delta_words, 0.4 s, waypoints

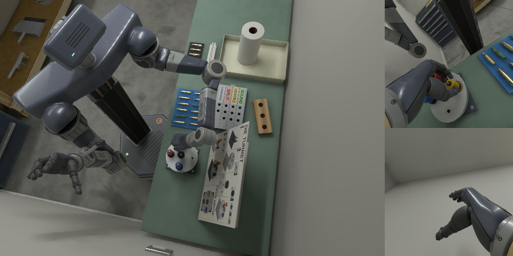R -386 655 91, 45 -50 -74, -40 -85 34, 96, tips 15 -12 123, 21 106 124, 4 106 125, -13 107 122, -28 104 102. L -117 1161 335, 1 100 0, 99 0 -15, 24, tips 25 -27 124, 23 -69 126, 5 -63 125, -10 -42 56, -22 -41 51. Base. Camera 1271, -6 94 34, 100 6 0

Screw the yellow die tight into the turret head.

R right 1 up 1 away 2t500500500r500500500 L right 1 away 2 ccw 29 close 6t490496500i500507500m501502501r500501510l501502508 B500500500
